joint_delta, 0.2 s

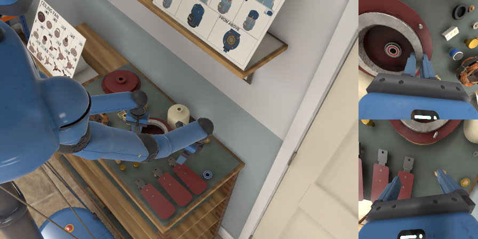R joints 1 34 40 15 -82 61, 579 -164 890, -13 26 -96, 91 42 0, 94. L joints -20 18 62 -2 -83 60, 501 76 863, -4 6 -100, -64 77 7, 17. Torso joints 845. Base. Camera -131 -798 2284, 45 44 -78, 75 -66 6

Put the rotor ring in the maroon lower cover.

R500500499500500500500 L501495510505503497511 B500500500
